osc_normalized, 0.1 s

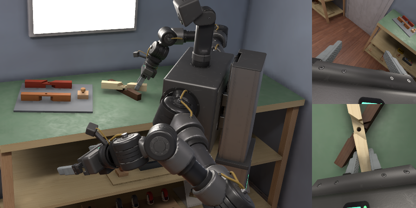R 434 -510 41, 42 12 -90, 29 -96 0, 26. L 254 538 271, 81 -32 -50, -32 -94 10, 110. Base. Camera -222 1559 983, 23 -87 -43, -95 -29 8

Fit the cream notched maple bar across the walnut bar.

[0.000, 0.000, -0.014, 0.000, 0.000, 0.000, 1.00, 0.000, 0.000, 0.000, 0.000, 0.000, 0.000, -1.00, 0.000, 0.000, 0.000]
